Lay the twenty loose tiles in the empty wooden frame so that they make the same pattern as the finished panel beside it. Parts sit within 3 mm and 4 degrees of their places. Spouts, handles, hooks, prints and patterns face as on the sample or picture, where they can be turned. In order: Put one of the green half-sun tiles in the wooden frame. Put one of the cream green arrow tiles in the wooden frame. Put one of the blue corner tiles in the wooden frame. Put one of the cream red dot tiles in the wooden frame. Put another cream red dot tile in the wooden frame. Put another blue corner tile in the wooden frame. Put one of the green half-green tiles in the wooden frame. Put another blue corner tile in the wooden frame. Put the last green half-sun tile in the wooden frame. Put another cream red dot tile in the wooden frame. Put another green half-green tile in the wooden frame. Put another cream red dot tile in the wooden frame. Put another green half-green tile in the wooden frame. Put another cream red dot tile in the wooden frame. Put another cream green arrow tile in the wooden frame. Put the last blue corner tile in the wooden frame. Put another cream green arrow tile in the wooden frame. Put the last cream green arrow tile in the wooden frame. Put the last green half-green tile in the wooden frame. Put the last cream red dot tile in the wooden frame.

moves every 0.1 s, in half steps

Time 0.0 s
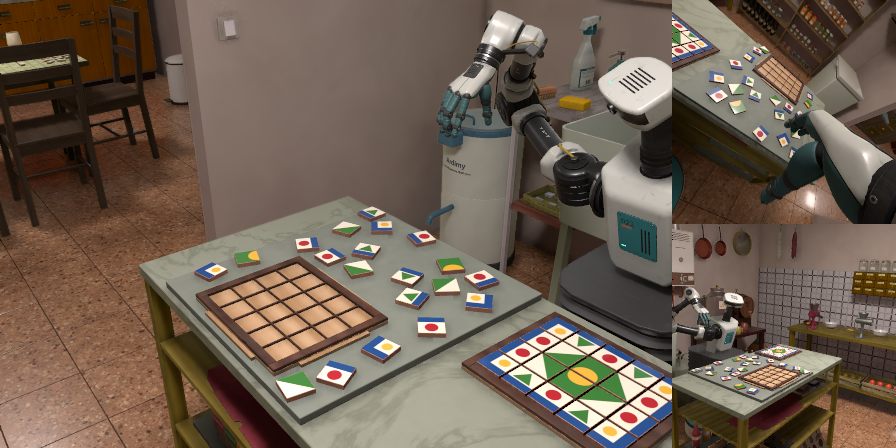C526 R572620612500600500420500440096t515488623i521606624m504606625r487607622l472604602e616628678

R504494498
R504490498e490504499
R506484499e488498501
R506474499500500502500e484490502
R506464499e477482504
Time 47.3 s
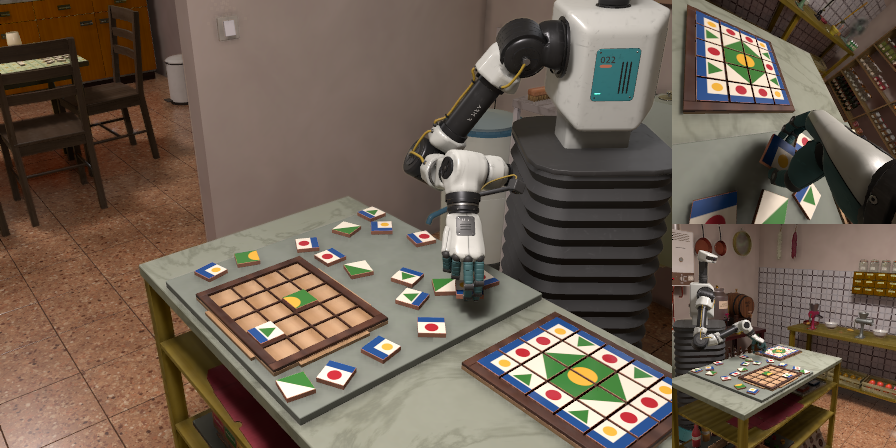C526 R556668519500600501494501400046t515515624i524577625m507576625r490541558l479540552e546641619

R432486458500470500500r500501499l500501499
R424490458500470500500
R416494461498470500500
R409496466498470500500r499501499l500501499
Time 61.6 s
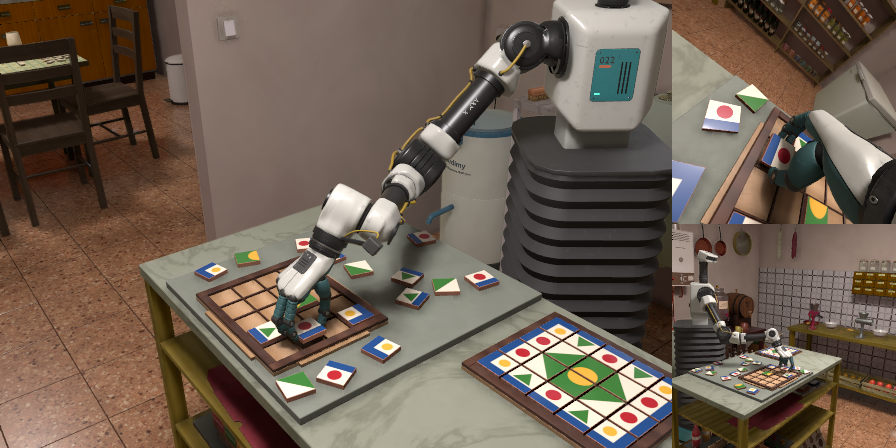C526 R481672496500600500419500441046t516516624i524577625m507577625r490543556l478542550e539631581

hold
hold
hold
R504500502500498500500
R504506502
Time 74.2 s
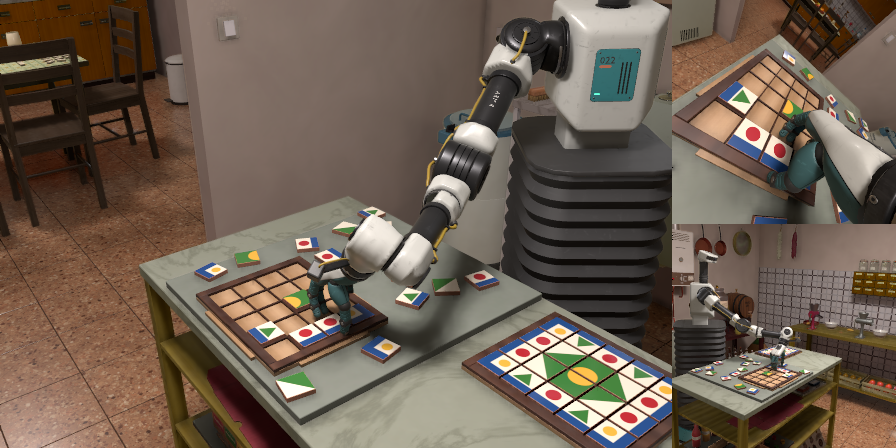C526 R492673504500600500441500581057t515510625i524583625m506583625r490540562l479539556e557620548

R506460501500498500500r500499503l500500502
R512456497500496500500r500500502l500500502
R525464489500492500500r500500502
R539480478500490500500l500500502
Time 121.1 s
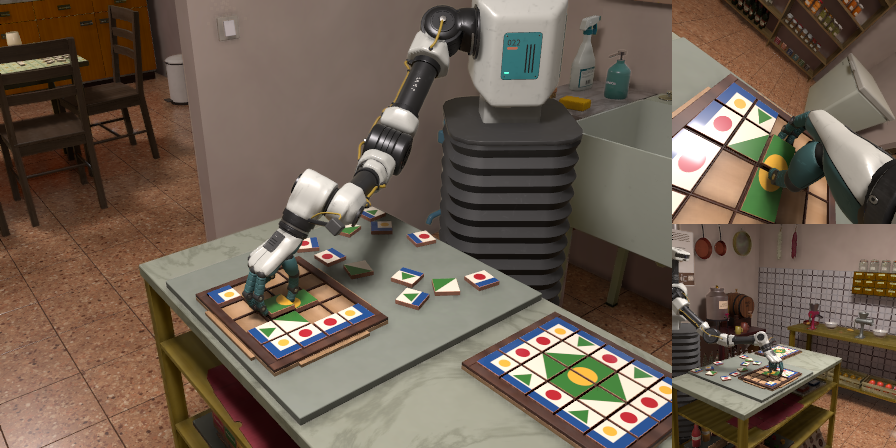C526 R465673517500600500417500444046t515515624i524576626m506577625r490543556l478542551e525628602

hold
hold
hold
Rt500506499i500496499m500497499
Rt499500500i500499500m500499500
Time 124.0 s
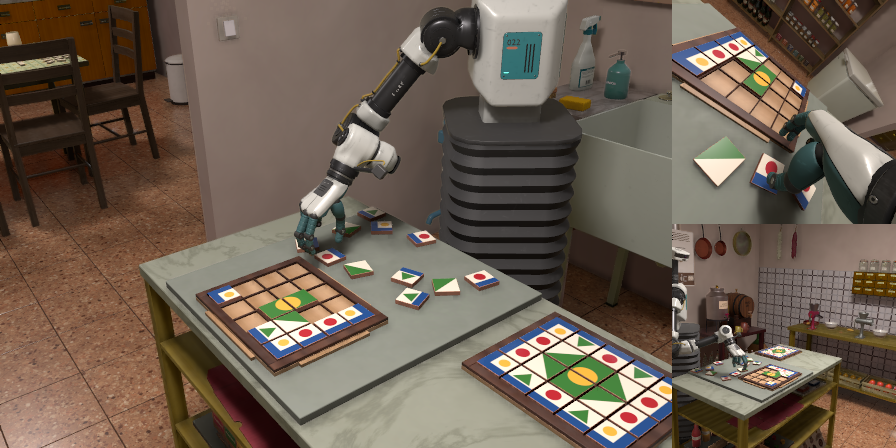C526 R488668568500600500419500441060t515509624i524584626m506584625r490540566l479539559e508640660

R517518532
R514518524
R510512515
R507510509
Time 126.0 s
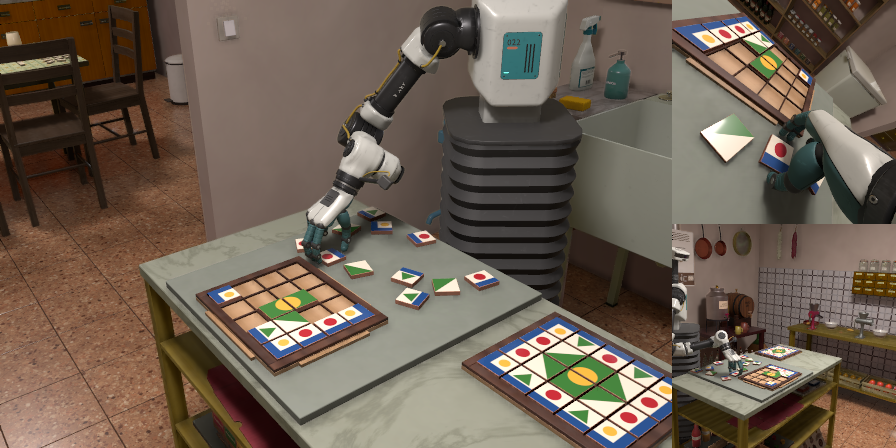C526 R490677572500600500420500440060t515509624i524584626m506584625r490540566l479539559e512642667

R502510500
R502504500
hold
hold
Rt500505500i500495500m500495500
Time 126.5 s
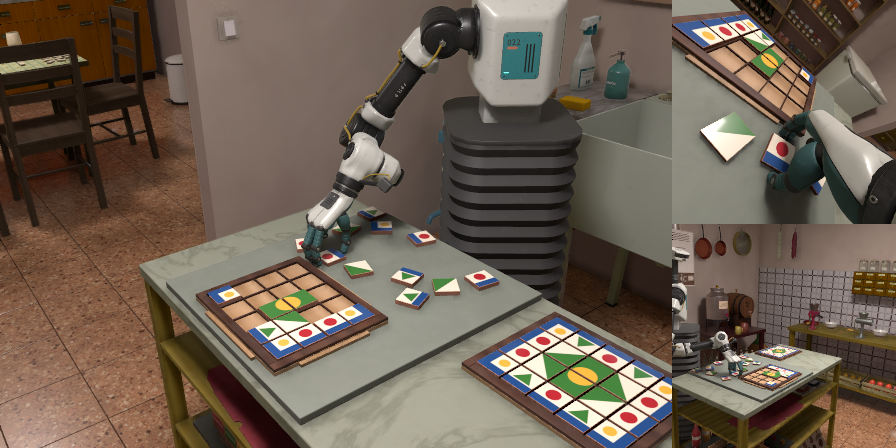C526 R490678572500600500420500440060t515510624i524584626m506584625r490540566l479539559e513643668

hold
Rt500505500i500495500m500495500
Rt500504500i500495500m500495500
Rt500504500i500495500m500495500
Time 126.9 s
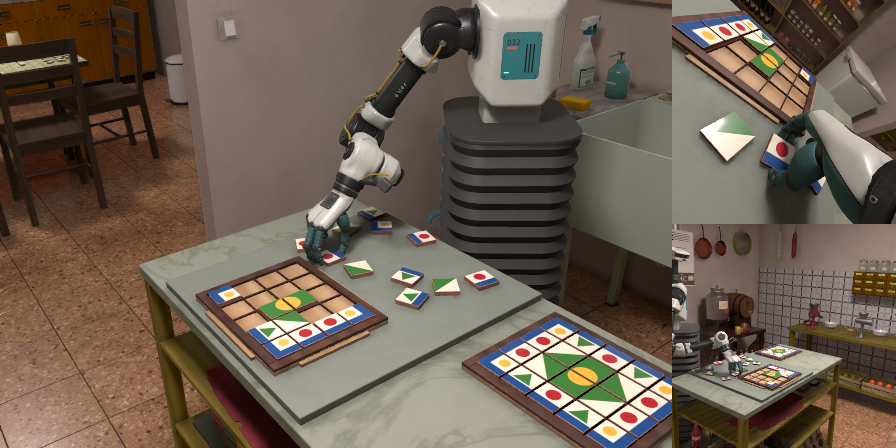C526 R490678573500600500420500440048t515515624i524578626m506578626r490540566l479539559e513643668

Rt500501500i500499500m500499500
Rt500505499i499499499m500499499r500500499l500500499
Rt501510499i499497499m500497499r500500497l500500498
R502496498t501512499i499495500m500495499l501500497
R502482498t501510499r500500497
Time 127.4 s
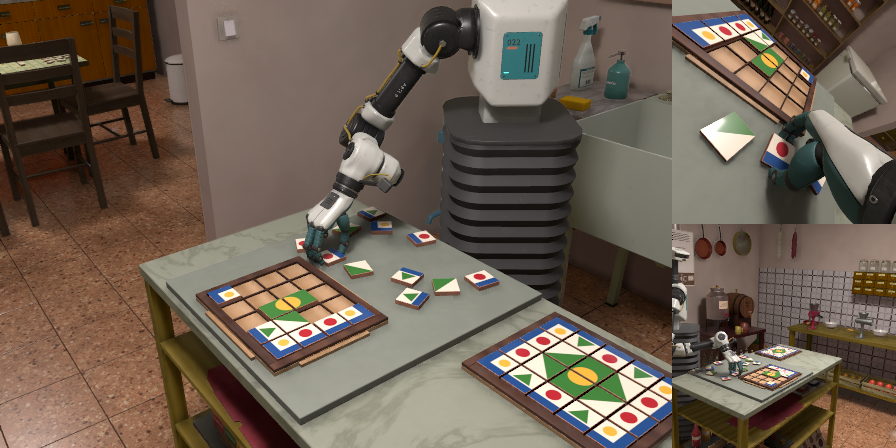C526 R490678573500600500420500440047t515516624i524578625m506578625r490540563l479539557e513643668

R502466498500498500500t500511499i500492500m500493499r500500497l501501497
R499458494500488500500i500492499r500500497
R495458487500478500500r500500497l500500498
R492462479500470500500i499494499r500500497l500500498
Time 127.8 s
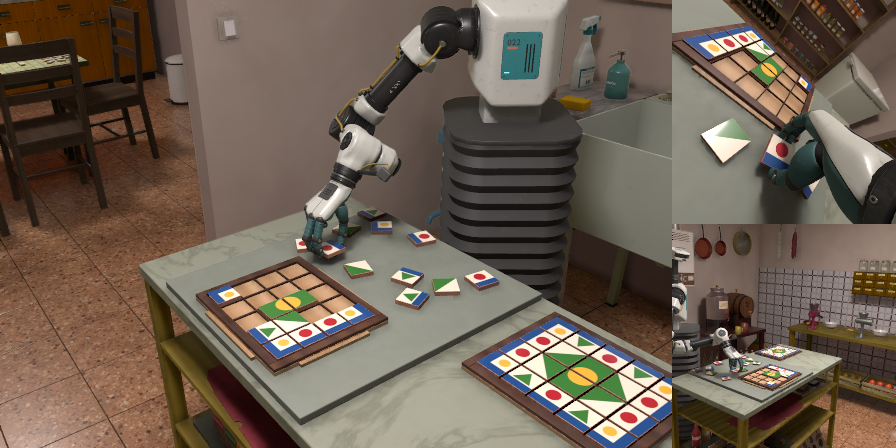C526 R490671571500600500424500435046t515515624i524576626m506577625r490540560l479540554e504636668

R491468471500464500500
R488478462500462500500
R484484458500460500500t501513498m500495499r499501499l500501499
R479490455500460500500
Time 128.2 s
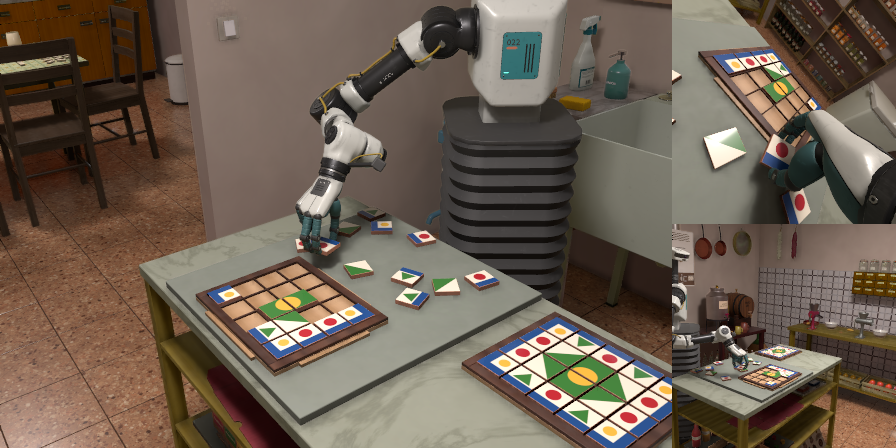C526 R487667565500600500444500417046t515515624i524576626m506577625r490540558l479540552e494624666

R477492455500460500500
R474496459500460500500t501512498r500501499l500501499
R474496465498460500500
R471496473498460500500
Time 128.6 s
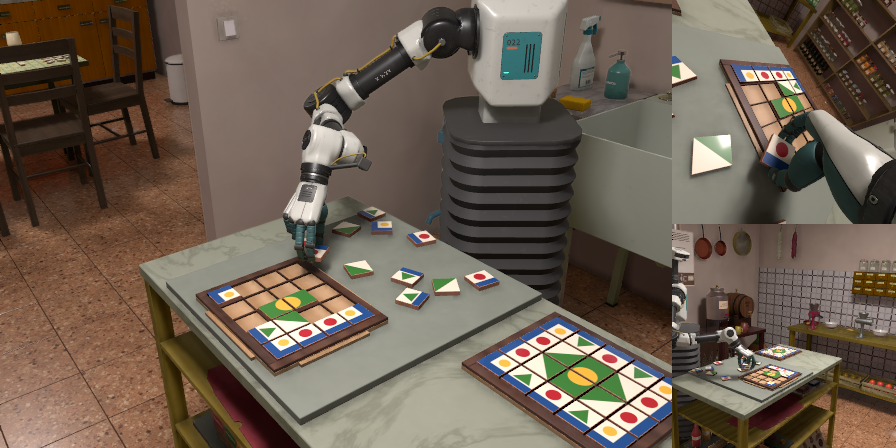C526 R481667557500600500469500405046t515516624i524577626m507577625r490541557l478541551e491621661

R468496476500460500500r500501499
R468496480500460500500
R466496482500460500500
R463496486500460500500
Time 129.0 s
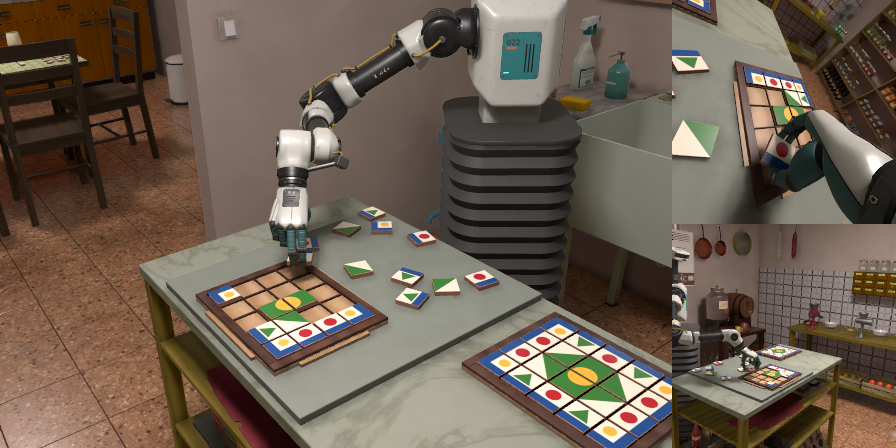C526 R475666553500600501493501400046t515516624i524577626m507577625r490542556l478542551e489618656

R461496486500458502500
R463498488500458502500
R467498488498458500500
R471498491498458500500
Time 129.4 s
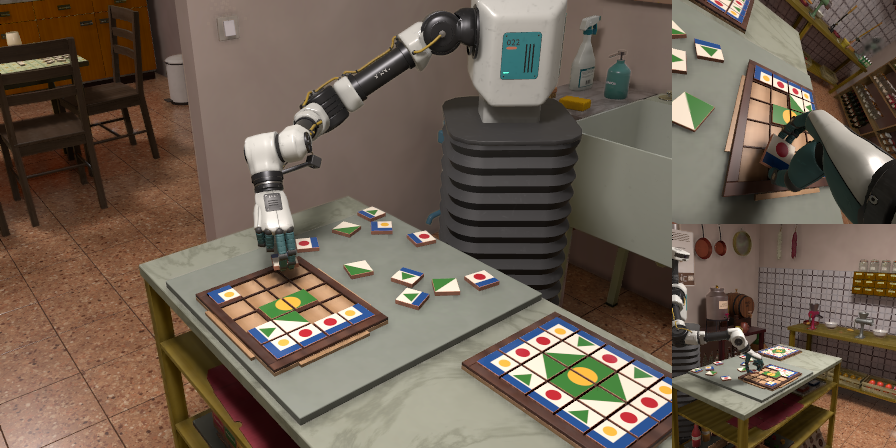C526 R466667550500600500525500403046t515516624i524577626m507577625r490542556l478542551e490618646

R475502493500458500500
R481508494500462502500
R485514494500466502500
R490516497500472502500
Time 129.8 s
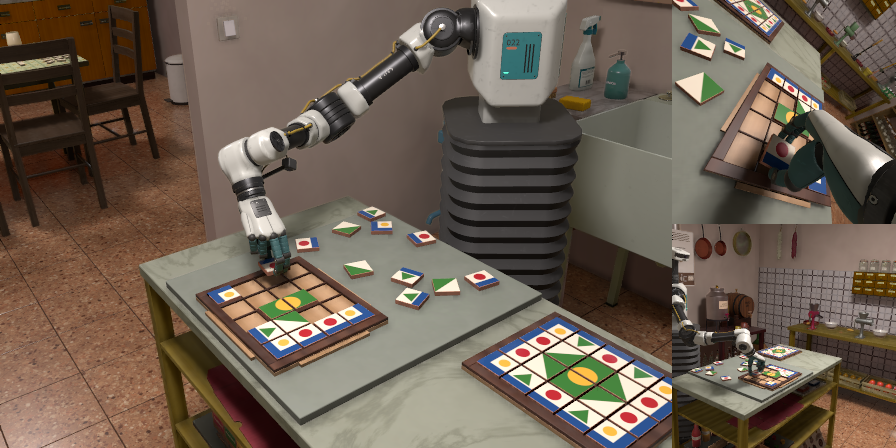C526 R462668548500600500547500412046t515516624i524577626m507577625r490542556l478542551e493619633

R494514499500480500500
R498508502500486500500
R500504502
R500498502500496502500
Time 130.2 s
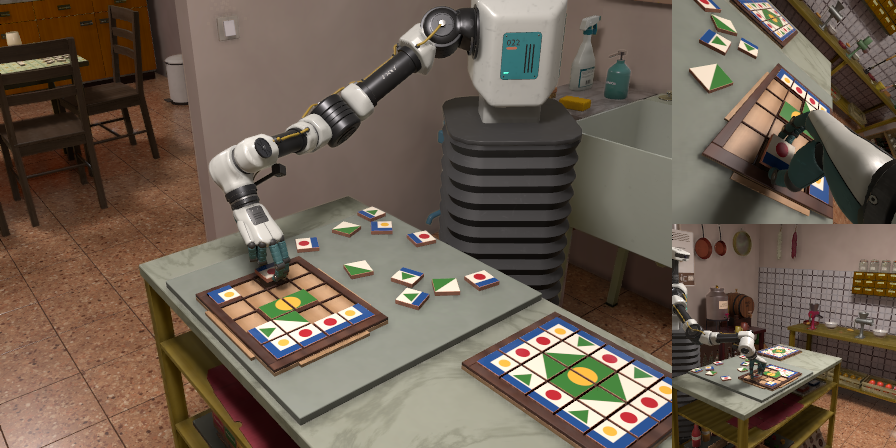C526 R460672548501600500558500419046t515516624i524577626m507577625r490542556l478542551e496618626

hold
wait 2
R504496502
hold
R504496504
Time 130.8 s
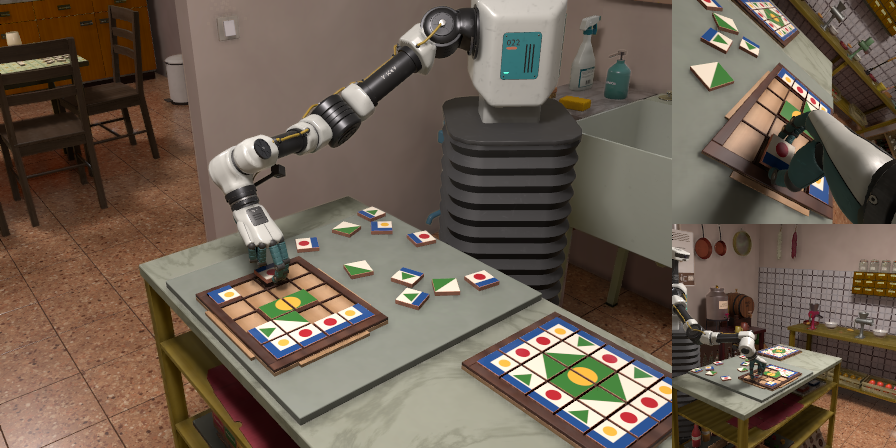C526 R460672548500600500559500419046t515516624i524577626m507577625r490542556l478542551e496618625

R503494506
R503494506
hold
hold
hold
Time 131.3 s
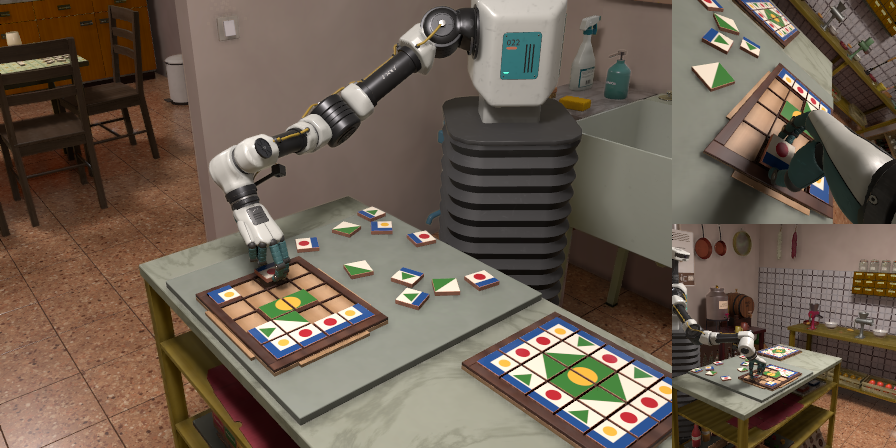C526 R460672548500600500559500419046t515516624i524577626m507577625r490542556l478542551e496618626

R504498504500502500500
R504502504
R502506504500502500500
R502506502
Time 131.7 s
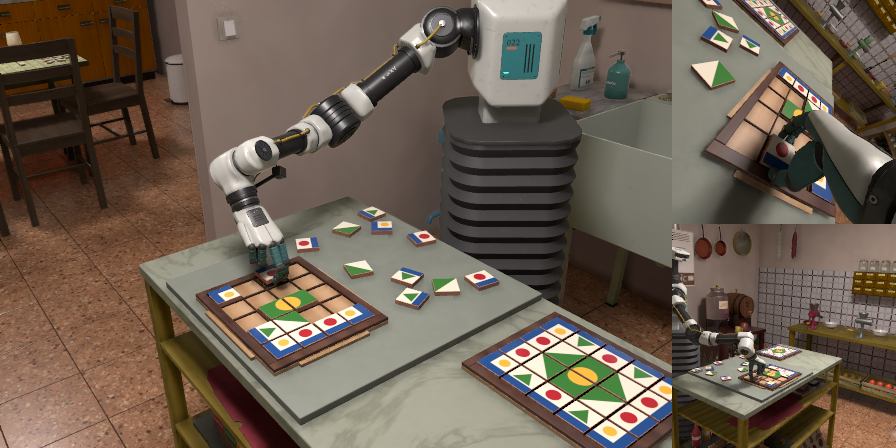C526 R460673548500600500558500418046t515516624i524577626m507577625r490542556l478542551e496619626

hold
hold
R504496502
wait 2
Rt501506499i500497499m499497499
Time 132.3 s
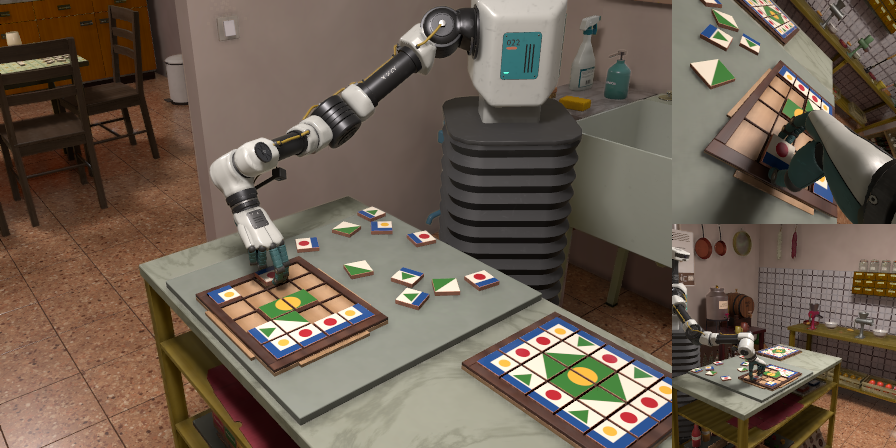C526 R460674548500600500558500418046t515516624i524577626m507577625r490542556l478542551e496619626

Rt499500500i500499500m500499500
Rt500498500i500502500m500502500
Rt500496500i500504500m500505500
Rt500494500i500508500m500507500r500499502l500499501
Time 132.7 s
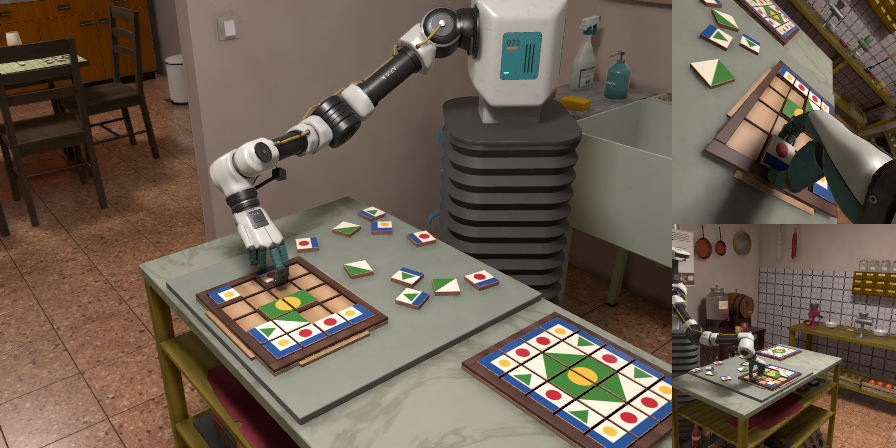C526 R460674548500600500558500418051t515513624i524579626m506580626r490542556l478542551e496619626

Rt500496500i500506500r500497503l500499504
Ri500503500r500499506l500499503
Rr500500504l501499505
R504488502r500499503
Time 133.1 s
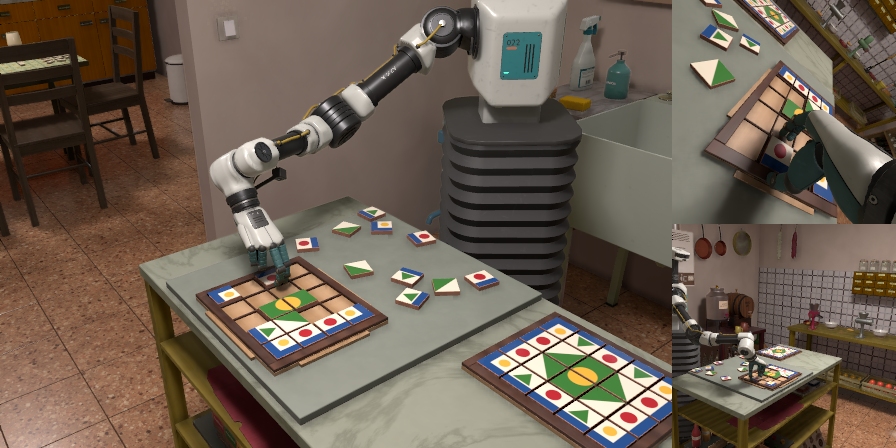C526 R460674548500600500558500418060t515509624i524585626m506585626r490540562l478540555e496619626

R504472502r500500502l501499504
R508460505500502500500r500500502l500500502
R517456508500506500500r500500502
R535464512500510500500r500500502l500500501
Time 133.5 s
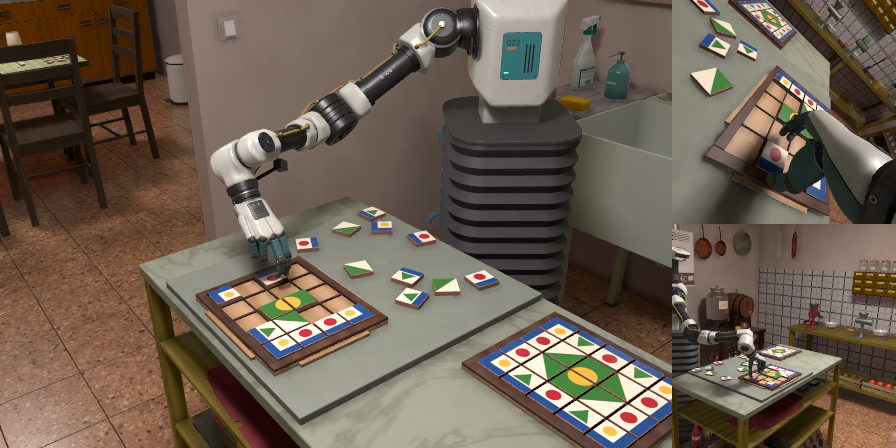C526 R461668549500600500556500417061t515509624i524585626m506585626r490540564l479539559e494618630

R557478514500512500500
R578490519500514500500
R596496523500514500500
R606498524500514500500
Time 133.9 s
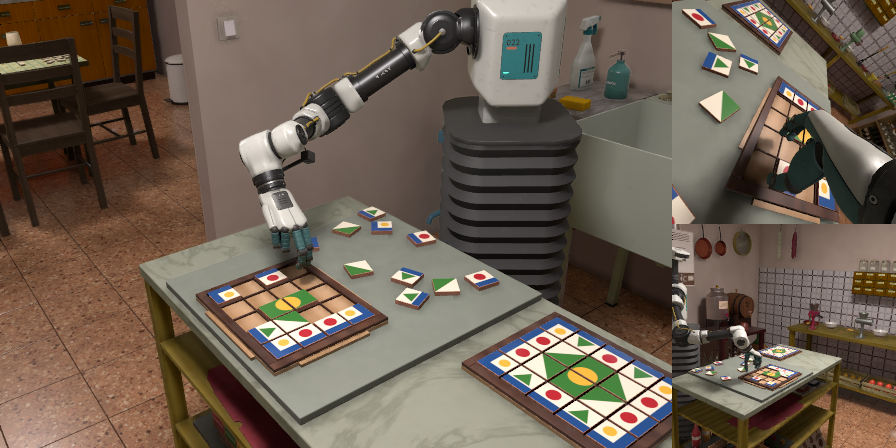C526 R475666552499600501549501413061t515509624i524585626m506585626r490540565l479539560e490618646

R606498524498514498500
R598502523498514498500
R586508519500514498500
R573514514500514498500
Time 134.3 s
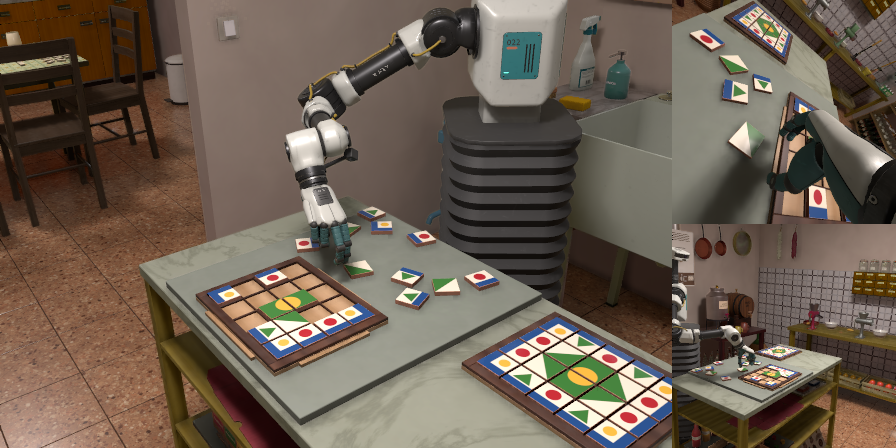C526 R495667556500600500540500408061t515509624i524585626m506585626r490540565l479539560e488617657

R557518510500512500500
R543518509500510500500
R533518508500508500500
R524514505500506500500
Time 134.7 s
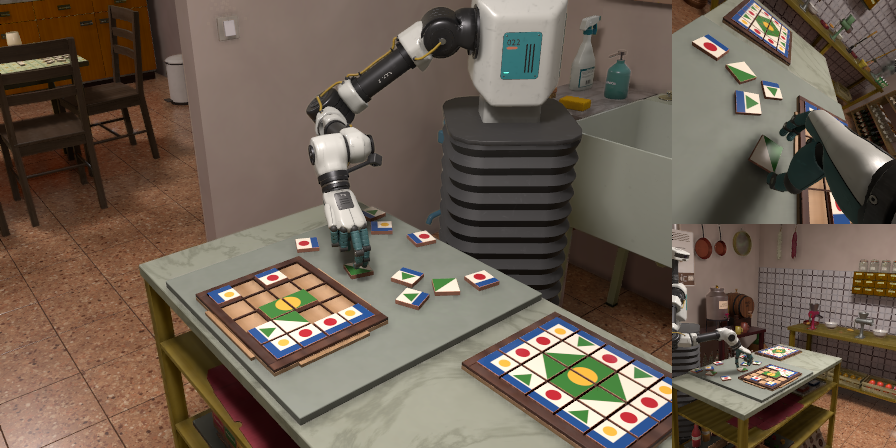C526 R503670558500600500534500406061t515509624i524585626m506585626r490540565l479539560e494625660

R516510504
hold
R506502501
hold
